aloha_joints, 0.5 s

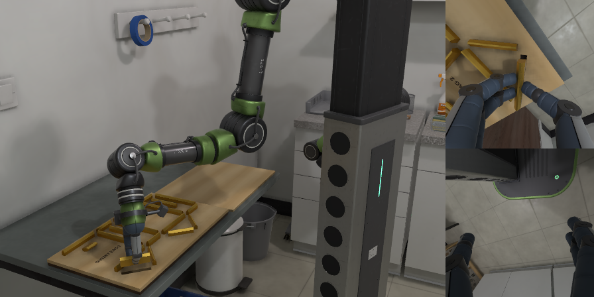R joints 0 -28 84 0 -113 0, 71 -221 715, -28 0 -96, 96 0 -28, 126, tips 0 -75 146, 12 74 147, -12 74 147. L joints 81 3 91 -33 -84 -105, 99 639 862, 9 -4 -99, -91 41 -10, 4, tips 0 10 143, 12 -11 145, -12 -11 145. Torso joints 736. Base. Camera -803 1182 1484, 70 -64 -32, -68 -73 -1
[1.418, 0.053, 1.586, -0.572, -1.474, -1.835, 0.03, 0.000, 0.010, 0.143, 0.012, -0.011, 0.145, -0.012, -0.011, 0.145, 0.000, -0.490, 1.474, -0.001, -1.965, 0.002, 1.00, 0.000, -0.075, 0.146, 0.012, 0.074, 0.147, -0.012, 0.074, 0.147, 0.736, 0.000, 0.000, 0.000]

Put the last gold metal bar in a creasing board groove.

[1.437, 0.058, 1.533, -0.541, -1.424, -1.837, 0.00, 0.000, -0.011, 0.132, 0.012, 0.010, 0.134, -0.012, 0.011, 0.133, 0.001, -0.490, 1.474, -0.001, -1.965, 0.001, 1.00, 0.000, -0.075, 0.146, 0.012, 0.074, 0.147, -0.012, 0.074, 0.147, 0.737, 0.000, 0.000, 0.000]
